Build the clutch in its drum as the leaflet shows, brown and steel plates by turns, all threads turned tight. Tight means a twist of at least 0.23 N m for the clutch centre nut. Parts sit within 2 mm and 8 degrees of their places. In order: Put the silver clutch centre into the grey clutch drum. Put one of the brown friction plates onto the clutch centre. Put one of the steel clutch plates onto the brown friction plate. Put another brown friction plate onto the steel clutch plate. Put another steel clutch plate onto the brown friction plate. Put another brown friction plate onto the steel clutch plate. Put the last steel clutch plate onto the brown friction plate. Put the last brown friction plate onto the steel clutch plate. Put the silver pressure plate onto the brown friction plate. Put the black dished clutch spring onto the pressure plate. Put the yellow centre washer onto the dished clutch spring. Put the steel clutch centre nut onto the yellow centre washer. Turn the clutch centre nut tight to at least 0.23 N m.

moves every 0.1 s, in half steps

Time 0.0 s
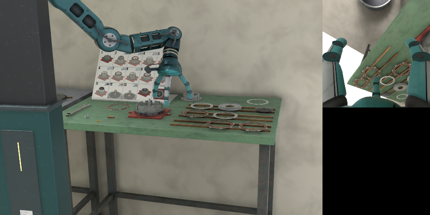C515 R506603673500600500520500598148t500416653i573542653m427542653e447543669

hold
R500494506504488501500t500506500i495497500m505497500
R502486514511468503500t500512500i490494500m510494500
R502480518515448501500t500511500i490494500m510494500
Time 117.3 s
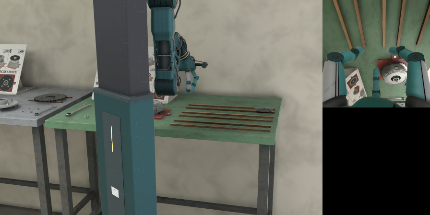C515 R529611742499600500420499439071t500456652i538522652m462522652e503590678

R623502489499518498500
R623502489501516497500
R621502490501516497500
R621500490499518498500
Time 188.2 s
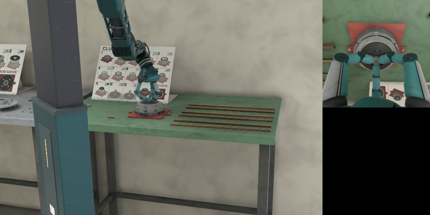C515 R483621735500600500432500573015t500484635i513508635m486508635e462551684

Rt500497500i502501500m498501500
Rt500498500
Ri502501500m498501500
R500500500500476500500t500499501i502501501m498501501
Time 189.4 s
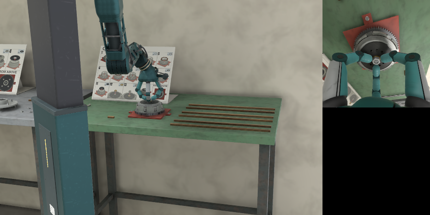C515 R483621735500600499417500444023t500480636i517510636m483510636e458565660

R499500498500396500500
R502500499502420499500i496498500
R502500499503462501500t500502498i496498497m503498497
R500500500501514502500t500506494i491495492m509495492
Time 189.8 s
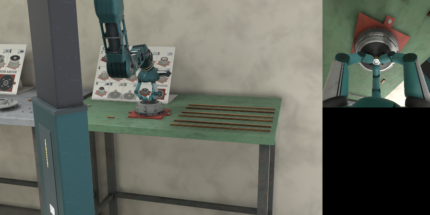C515 R483621735500600500459501409015t500484636i514508636m486508636e460567655

R499502498498564501500t500507494i489494491m511494491
R500500500500594500500t500504497i493496495m507496495
R500500500500604500500t500505496i492496494m508495494
R500500500500606500500t500506496i491495493m510494493
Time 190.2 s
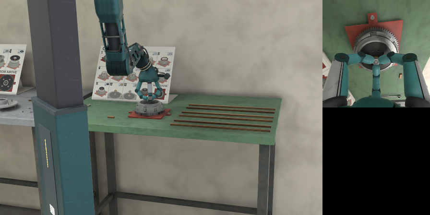C515 R483621735500600500414500448013t500485635i513507635m487508634e458565660

R500500500499606498500t500507495i490494492m511494492
R500500500499604498500
R500500500500604500500
R500500500500604500500i490494493
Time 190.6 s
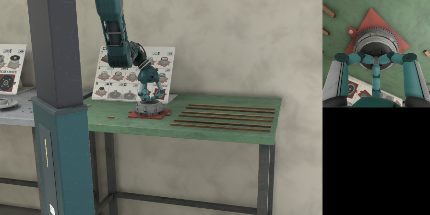C515 R483621735500600501403500525013t500485634i513507634m487507634e458559674

R500500500498604501500t500507496
R502498499498580501500t500503498i495497497m505497497
R502498499500538500500t500500499i499500500m501500500
R502498499500510500500t500499500i501500500m499500500
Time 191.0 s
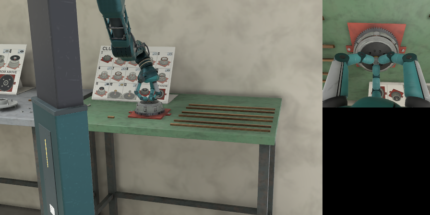C515 R483621735501600500432500573013t500485634i513507635m487507635e461552683

Rt500498500i502501500m498501500
Rt500497501i502501500m498501500
Rt500498500m498501500
hold
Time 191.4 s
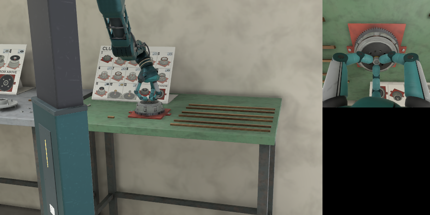C515 R483621735500600500432500573018t500482635i515508635m485509635e461551684

Rt500498501i502501501m499501501
R498500501500476500500m498501501
R498500501500434500500i502501501
R499500498500406500500t500499501m499501501
